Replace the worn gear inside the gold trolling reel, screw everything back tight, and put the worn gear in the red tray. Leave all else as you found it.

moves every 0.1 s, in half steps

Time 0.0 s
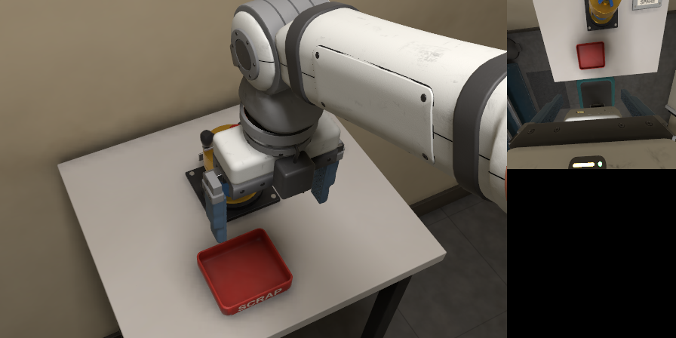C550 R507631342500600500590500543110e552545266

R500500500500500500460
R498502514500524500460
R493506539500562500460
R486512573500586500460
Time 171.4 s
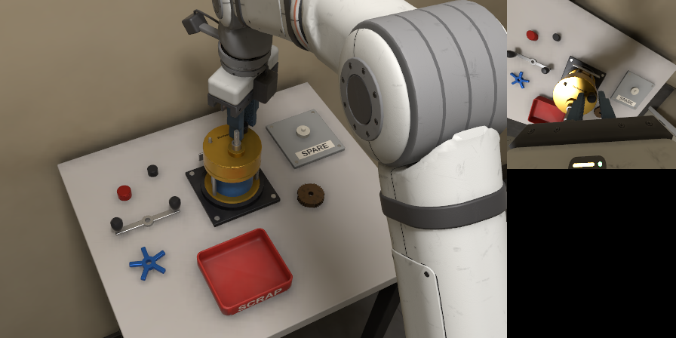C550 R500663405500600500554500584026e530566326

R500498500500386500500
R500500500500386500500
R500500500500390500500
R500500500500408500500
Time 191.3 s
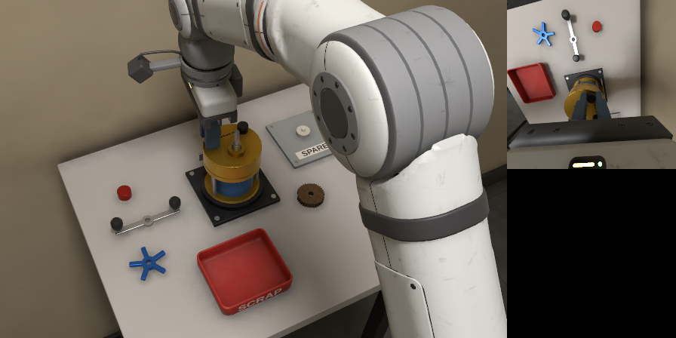C550 R488663399500600500476500597016e525566323

R500502500500614500500
R500502500500614500500
R500502500500614500500
R500502500500614500500
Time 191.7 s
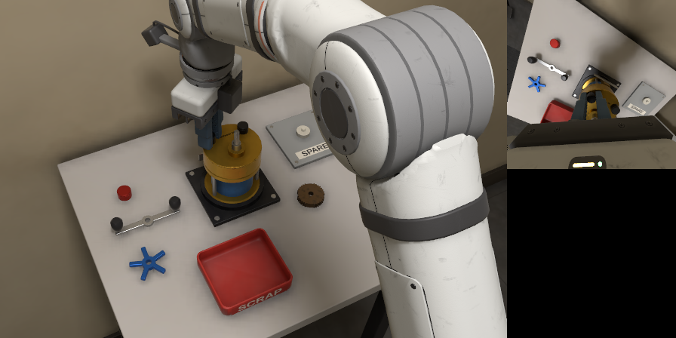C550 R488663399500600500557500582016e525566323

R500502500500614500500
R500502500500614500500
R500502500500614500500
R501502498500614500500
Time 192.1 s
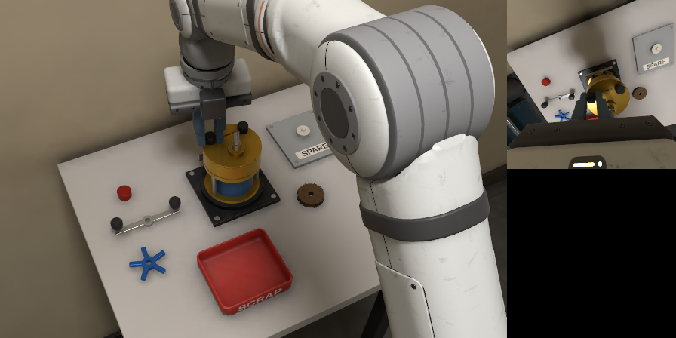C550 R488663399500600500598500522016e525566323

R501502498500614500500
R501502498500614500500
R501502498500614500500
R501502498500614500500
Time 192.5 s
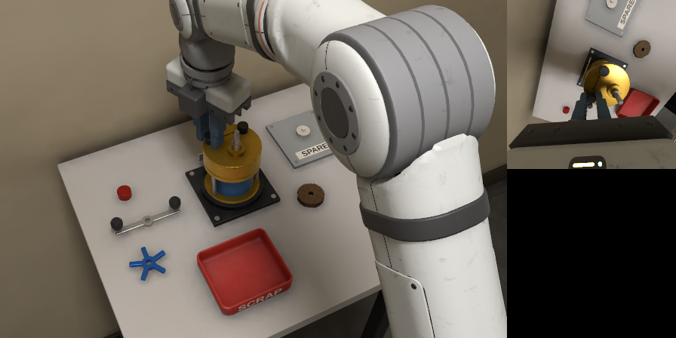C550 R488663399500600500581500441016e525566323

R501502498500614500500
R501502498500614500500
R501502498500614500500
R501502498500614500500
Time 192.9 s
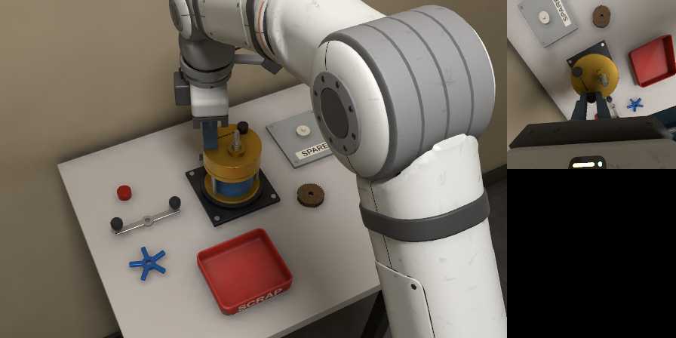C550 R488663399500600500499500400016e525566323

R501502498500614500500
R501502498500614500500
R501502498500606500500
R501502498500566500500
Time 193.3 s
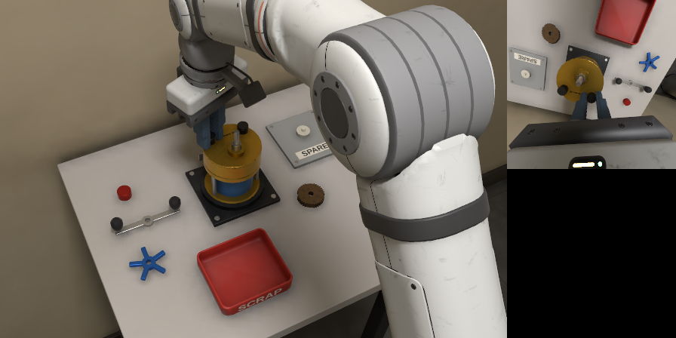C550 R488663399500600500426500433016e525566323

R501502498500524500510
hold
hold
hold
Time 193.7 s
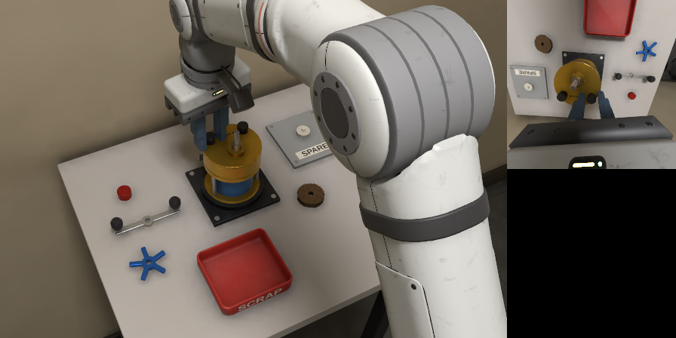C550 R488663398500600500419500442024e525566323

R500500500500492500500
R500498500500450500500
R500498500500406500500
R500498500500384500500
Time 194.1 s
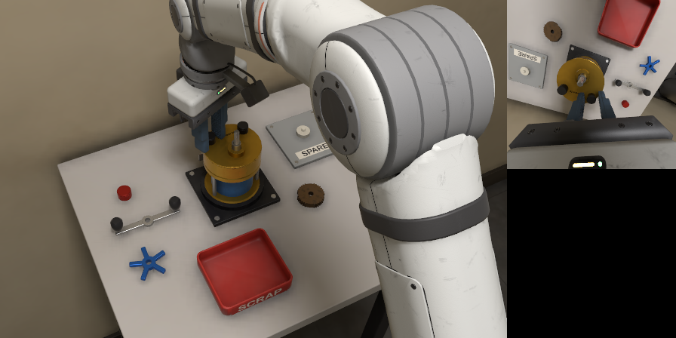C550 R488663398500600500444500417026e525566323

R500500500500380500500
R500500500500380500500
R500500500500380500500
R500498500500380500500
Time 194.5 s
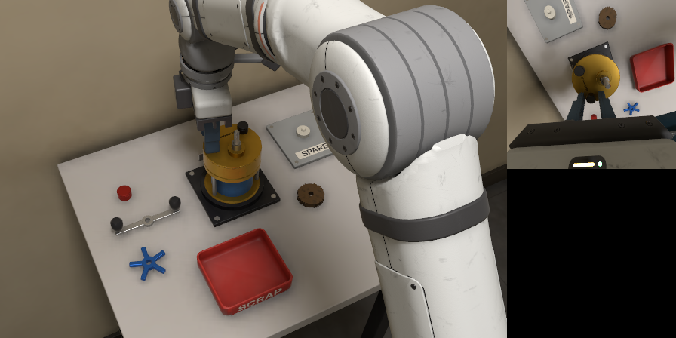C550 R488663398500600500530500405026e525566323

R500498500500380500500
R500498500500380500500
R500500500500380500500
R500500500500380500500
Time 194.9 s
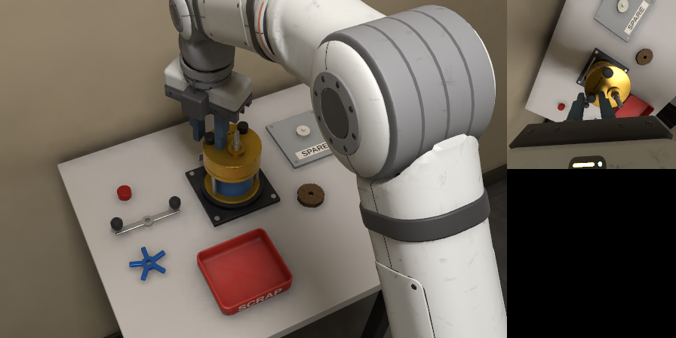C550 R488663399500600500593500463026e525566323

R501500498500382500500
R501498498500382500500
R500498500500380500500
R500498500501380498500
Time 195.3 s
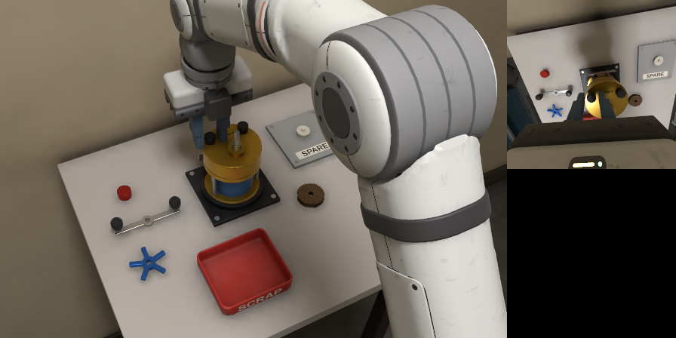C550 R488663398499600500587501549026e525566323

R500500500501384498500
R500500500498404499500
R502500501498430499474
R500500500500464500500
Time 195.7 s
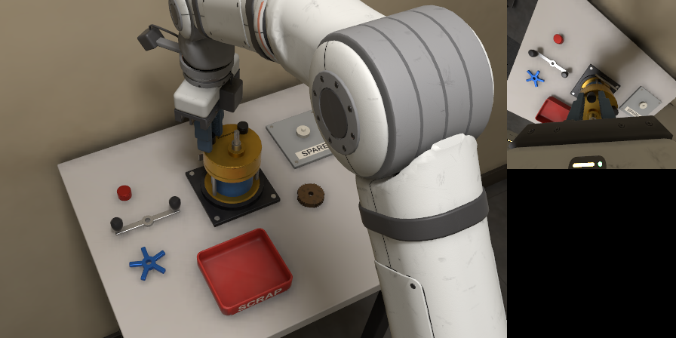C550 R488663399500600499534500594026e525566323

R501498498500488500500
hold
R500498500500508500500
R500498500500548500500
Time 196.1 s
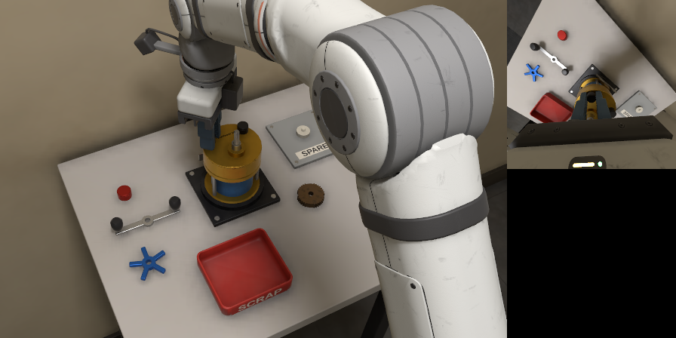C550 R488663399500600500531500595016e525566323

R500498500500590500500
R500498500500608500500
R500500500500612500500
R500500500500614500500
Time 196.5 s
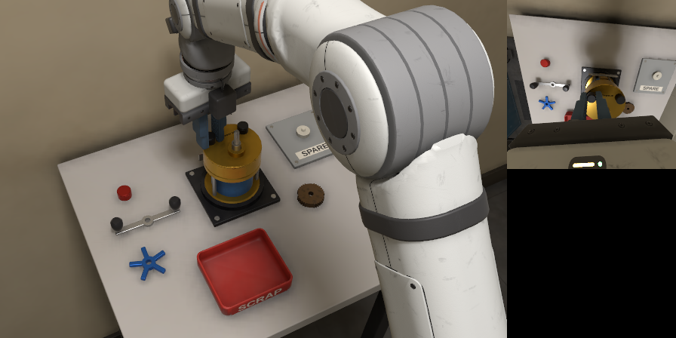C550 R488663398500600500587500550016e525566323

R500500500500614500500
R500500500500612500500
R500500500500612500500
R502500501501614498500
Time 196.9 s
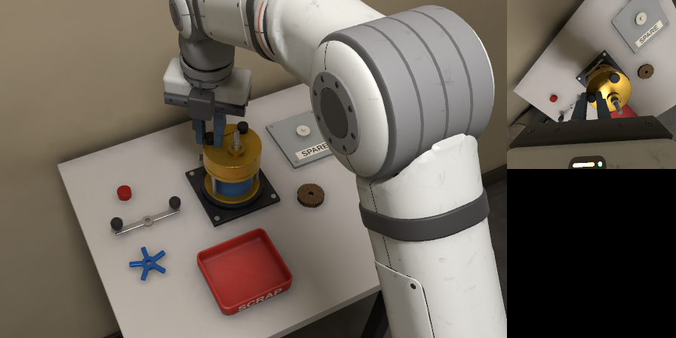C550 R487663398500600500595500468016e525566323

R502500501501614498500
R502500501501612498500
R503500499501612498500
R503500499501614498500
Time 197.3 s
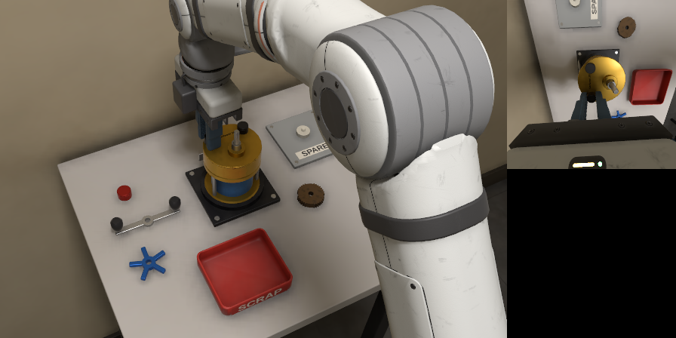C550 R487663399499600500540500408016e525566323

R503500499501614498500
R503500499500612500500
R503500499500612500500
R503500499501614498500
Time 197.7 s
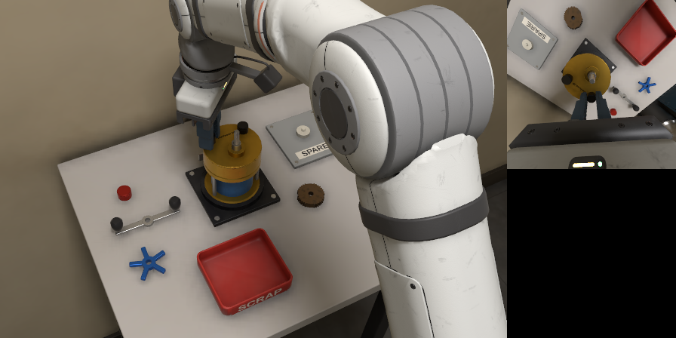C550 R487663399499600500468500405016e525566323

R503500499500606500500
R504500497500566500500
R504500497500524500500
hold
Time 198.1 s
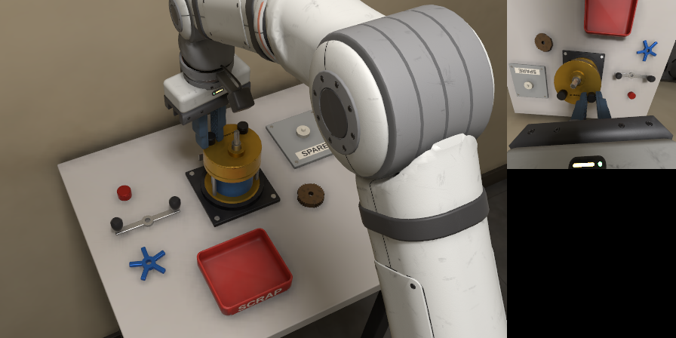C550 R487663399500600500419500441016e525566323

hold
R502500496498500499510
hold
R501500498500498500500
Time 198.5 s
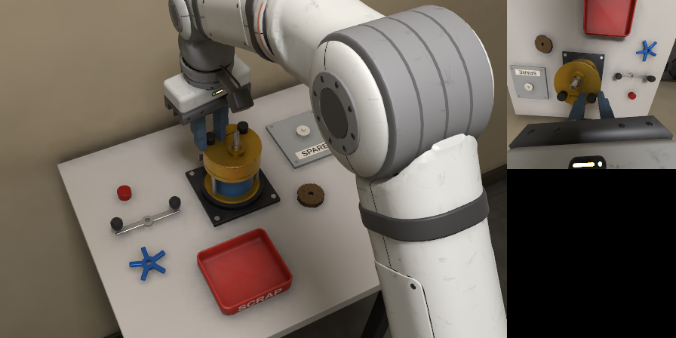C550 R488663398500600500419500442023e525566323

hold
R500498500500492500500
R500498500500454500500
R500500500500412500500
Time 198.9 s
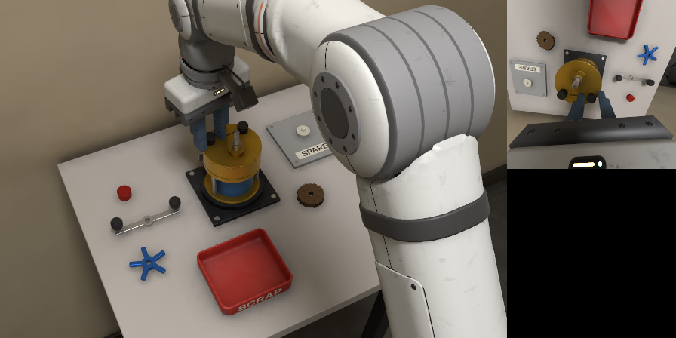C550 R488663398500600500423500437026e525566323

R500500500500390500500
R500500500500386500500
R500498500500386500500
R500498500500388500500
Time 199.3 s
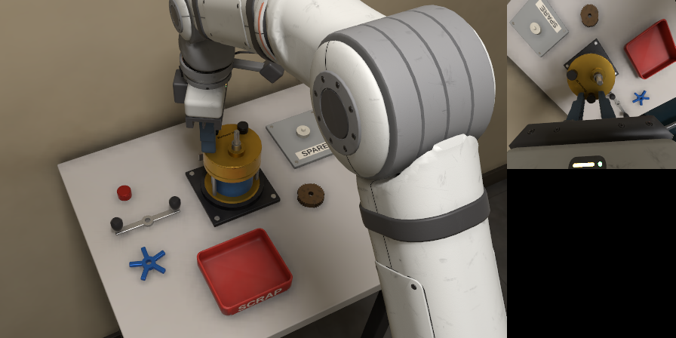C550 R488663398500600500503500400026e525566323

R500498500500388500500
R500500500500386500500
R501500498500386500500
R501500498498388499500
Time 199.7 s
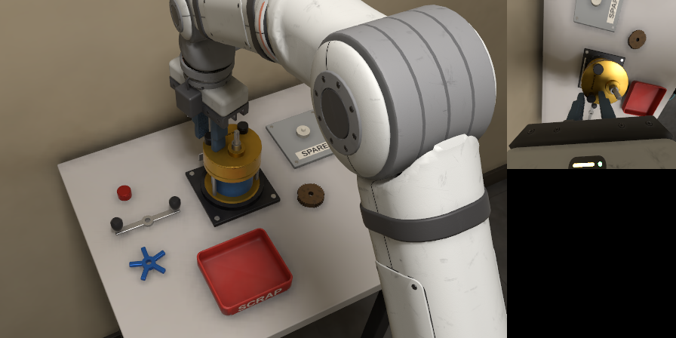C550 R488663398499600500576501435026e525566323

R500498500498388499500
R500500500500386500500
R500500500500386500500
R500498500500388500500
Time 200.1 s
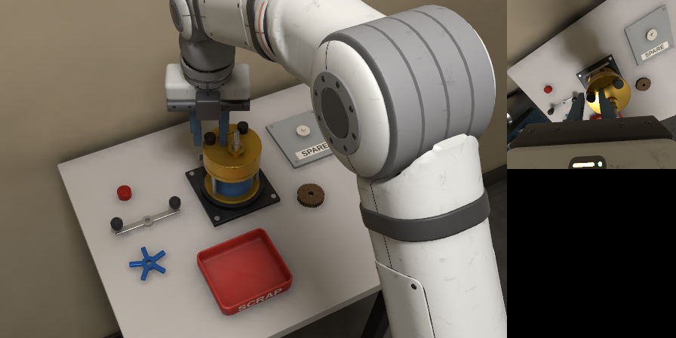C550 R488663398500600500599500514026e525566323

R500500500500388500500
R500500500500386500500
R500498500500386500500
R500498500500388500500
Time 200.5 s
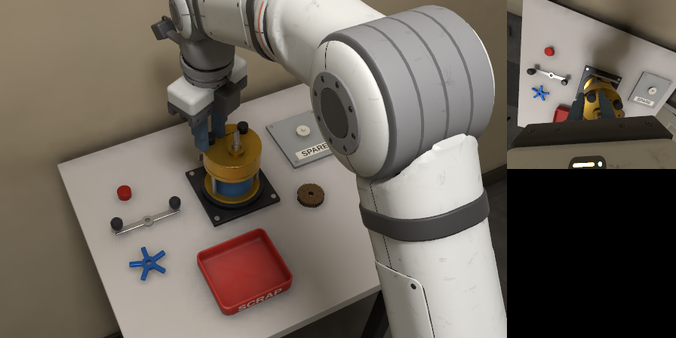C550 R488663399500600500556500583026e525566323

R501500498500388500500
R501500498500386500500
R500500500500386500500
R500498500500390500500
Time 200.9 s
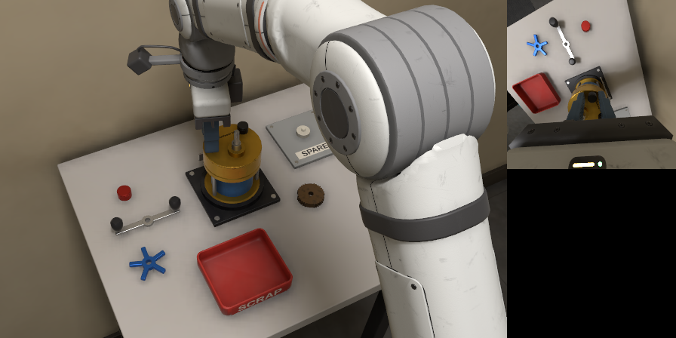C550 R488663398500600500475500597026e525566323

R500500500500410500500
R500500500500434500474
R500500500500462500500
hold
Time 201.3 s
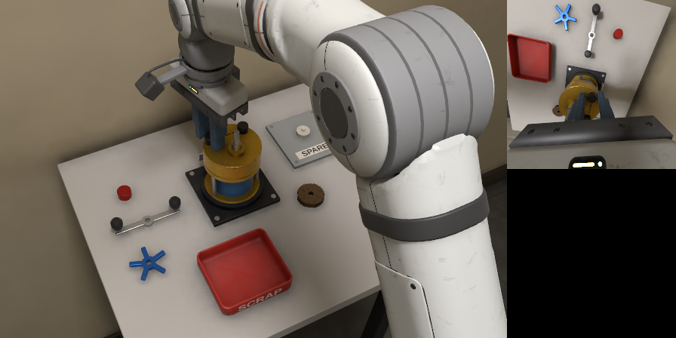C550 R488663398500600500432500574023e525566323

hold
hold
hold
R501498498500508500500
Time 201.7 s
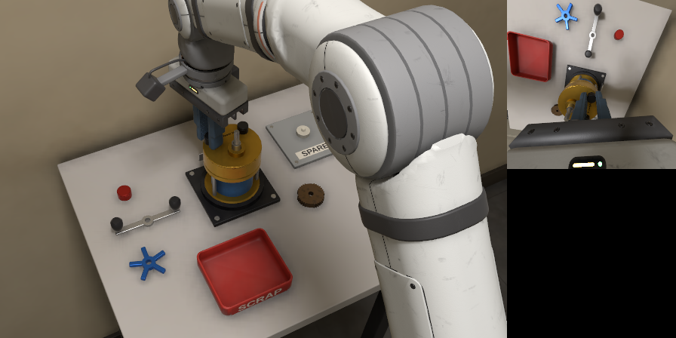C550 R488663399500600500431500572016e525566323

R501498498500550500500
R501498498500594500500
R501498498500616500500
R501500498500620500500
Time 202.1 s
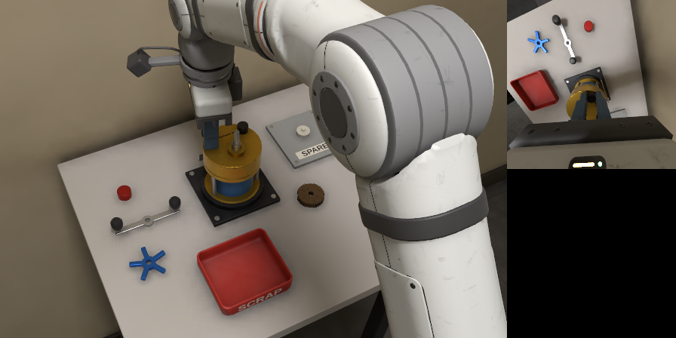C550 R488663399500600500491500600016e525566323

R501500498500620500500
R501500498500620500500
R501500498500620500500
R501500498500620500500
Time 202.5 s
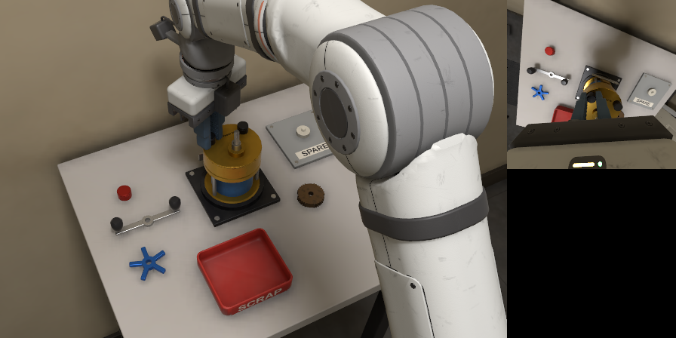C550 R488663399500600500571500571016e525566323

R501500498500620500500
R501500498500620500500
R501500498500620500500
R501500498500622500500
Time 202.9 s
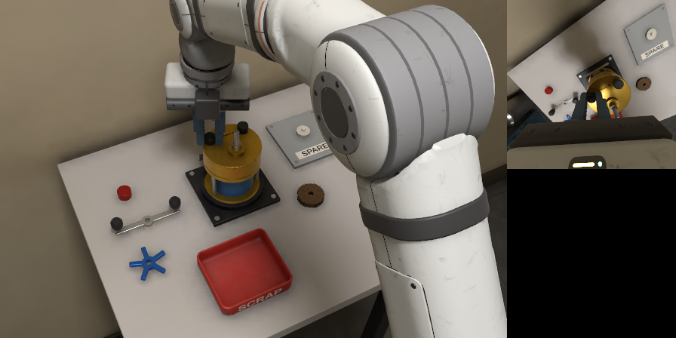C550 R488663399500600500600500490016e525566323

R501500498500622500500
R501500498500620500500
R501500498500620500500
R501500498500620500500
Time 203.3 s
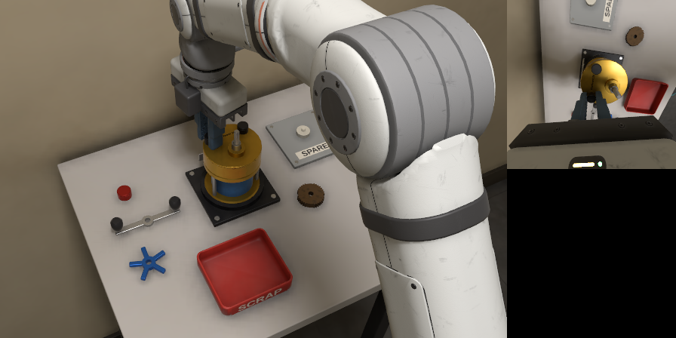C550 R488663399500600500555500417016e525566323

R501500498500620500500
R501500498500620500500
R501500498500620500500
R501500498500620500500
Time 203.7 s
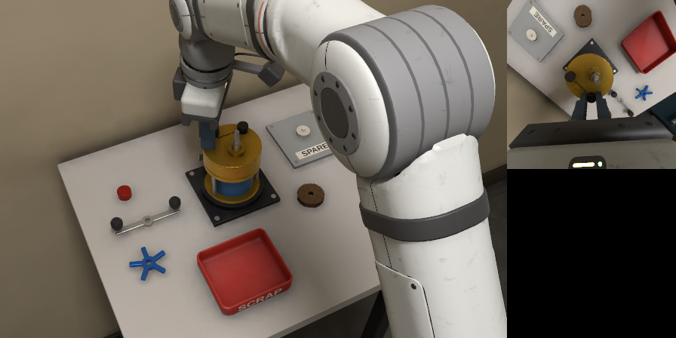C550 R488663399500600500471500404016e525566323

R501500498500620500500
R501500498500612500500
R501500498500572500500
R501500498500528500500
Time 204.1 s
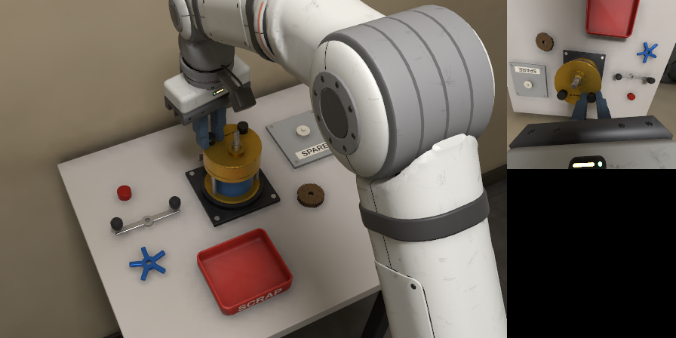C550 R488663399500600500420500440016e525566323

hold
hold
R501500498500500500510
hold
hold
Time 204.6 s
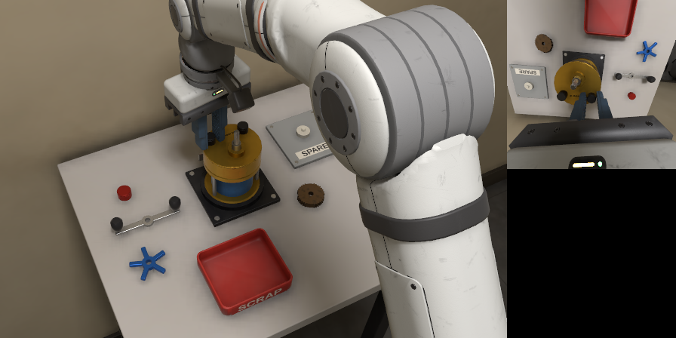C550 R488663398500600500419500441024e525566323

hold
R500498500500492500500
R500498500500454500500
R500500500500412500500
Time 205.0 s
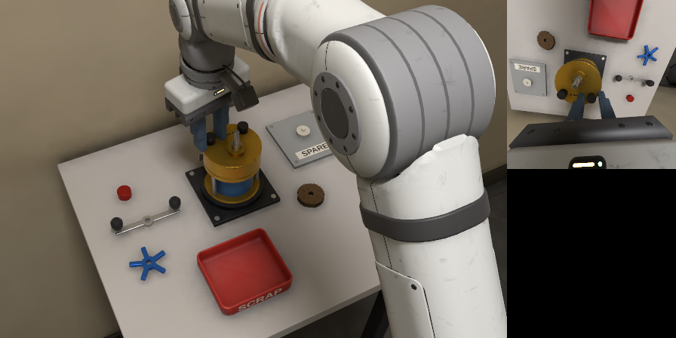C550 R488663398500600500428500430026e525566323

R500500500500392500500
R500500500500386500500
R500500500500386500500
R500500500500386500500
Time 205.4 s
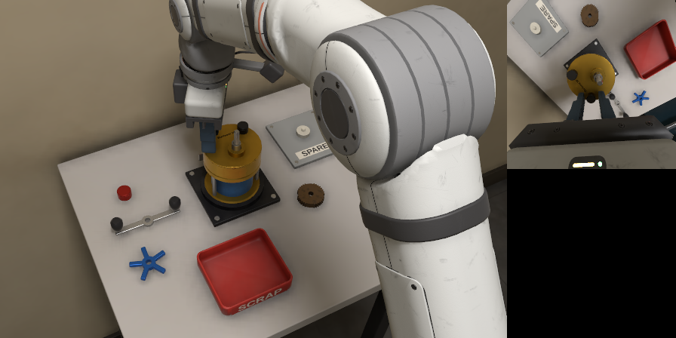C550 R488663398500600500503500400026e525566323

R500500500500386500500
R500498500500386500500
R500498500500388500500
R500500500500388500500
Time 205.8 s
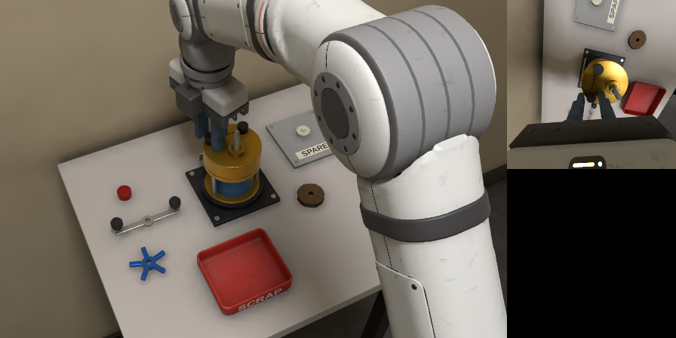C550 R488663398500600500569501428026e525566323

R500500500498386499500
R500500500498386499500
R500500500500386500500
R501500498500386500500
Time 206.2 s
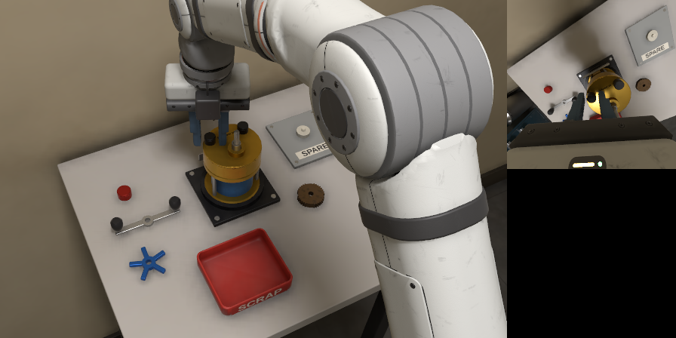C550 R488663399500600500599500515026e525566323

R501498498500386500500
R500498500500388500500
R500500500500388500500
R500500500500386500500
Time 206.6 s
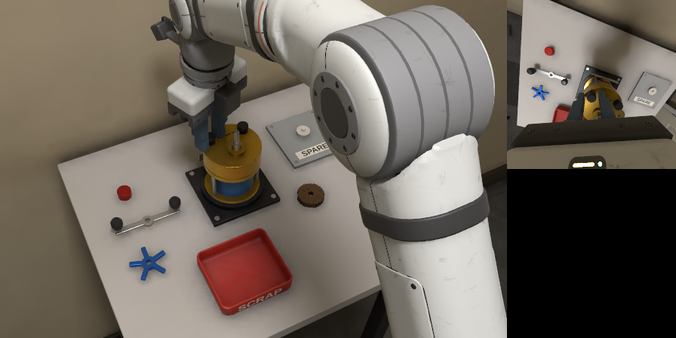C550 R488663398500600500555500583026e525566323

R500500500500386500500
R500500500500386500500
R500500500500386500500
R500500500500390500500
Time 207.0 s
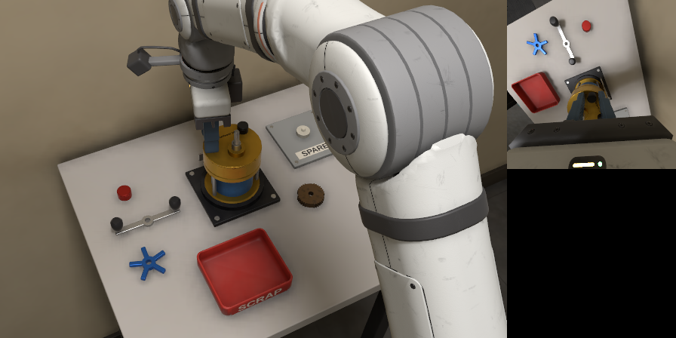C550 R488663398500600500474500596026e524566323

R500498500500410500500
R500498500500432500474
R500500500500462500500
hold
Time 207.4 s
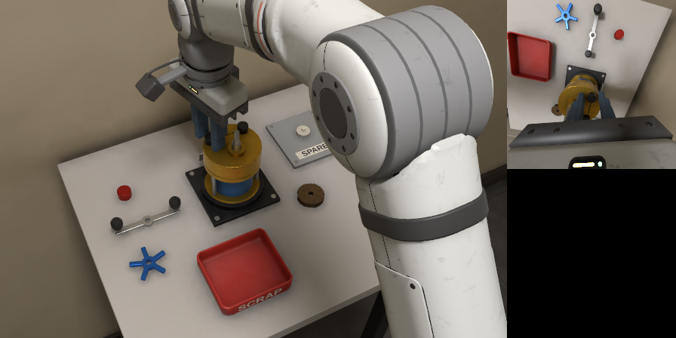C550 R488663399500600500431500572025e524566323

hold
hold
hold
R501500498500508500500
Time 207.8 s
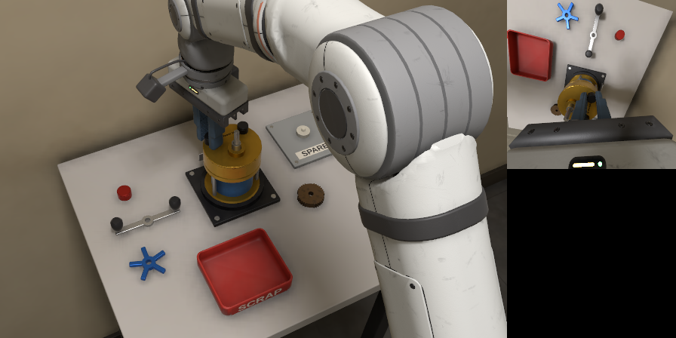C550 R488663399500600500429500571015e524566323

R501500498500548500500
R501500498500592500500
R501500498500614500500
R501500498500618500500
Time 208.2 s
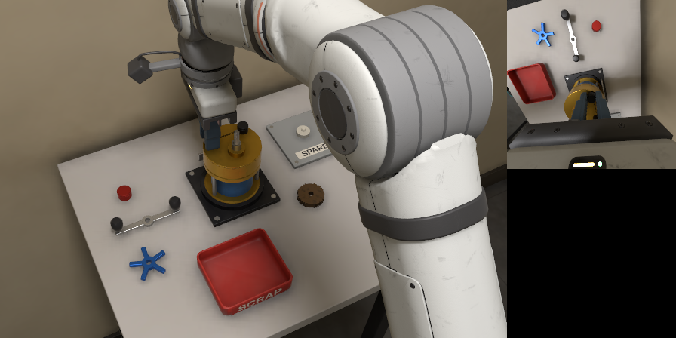C550 R488663399500600500477500597015e524566323

R501500498500618500500
R501500498500618500500
R501500498500618500500
R501500498500618500500
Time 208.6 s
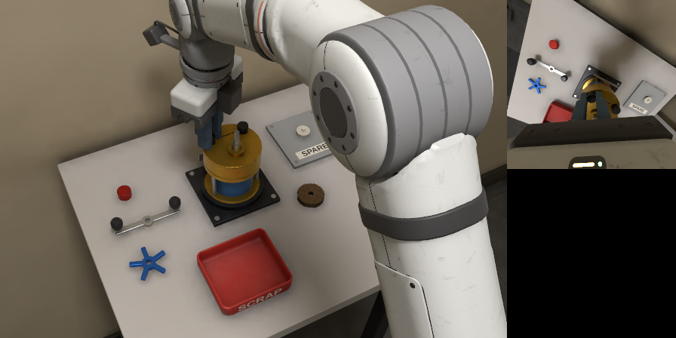C550 R488663399500600499560501580015e525566323

R501500498500618500500
R501500498501618498500
R501500498501618498500
R501500498500620500500
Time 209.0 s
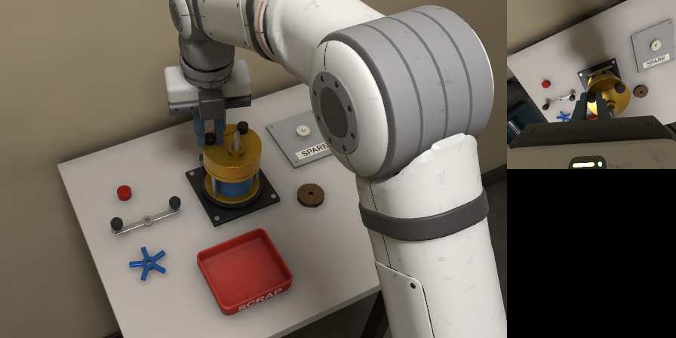C550 R488663399500600500600500507015e525566323

R501500498500618500500
R501500498500618500500
R501500498500618500500
R501500498500618500500
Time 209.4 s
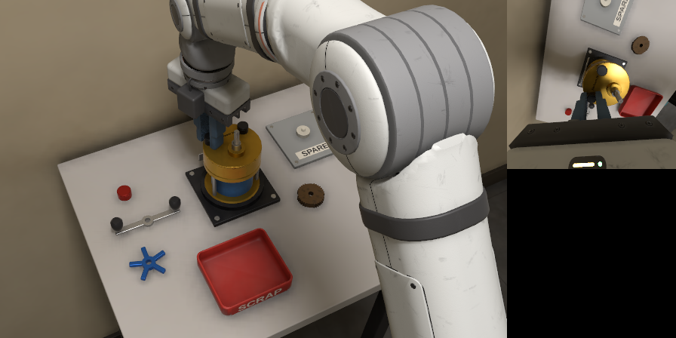C550 R488663399500600500569500428015e525566323

R501500498500618500500
R501500498500618500500
R501500498500618500500
R501500498500616500500
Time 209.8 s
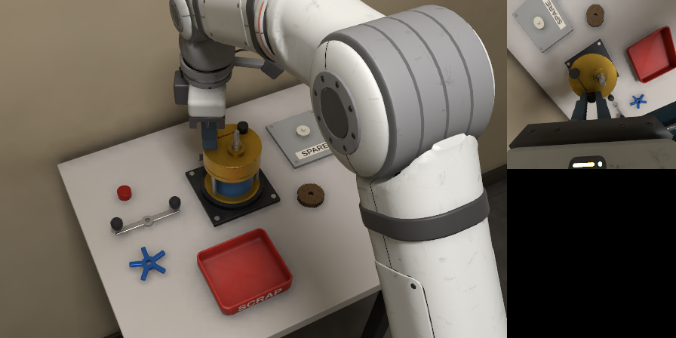C550 R488663399500600500489500401015e525566323

R501500498500604500500
R501500498500590500500
R501500498500576500500
R501500498500560500500
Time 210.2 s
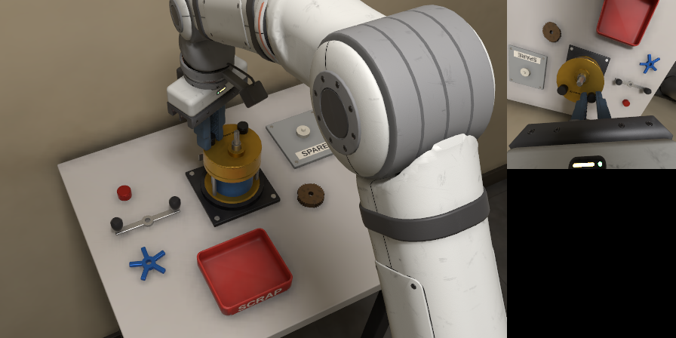C550 R488663399500600500430500429016e525566323

R501500498500536500500
hold
hold
R500500500500502500510
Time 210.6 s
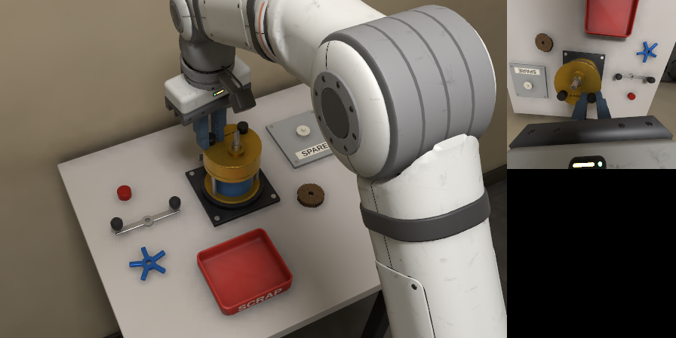C550 R488663398500600500420500440016e525566323

R500500500500502500507
hold
hold
R500500500500502500503
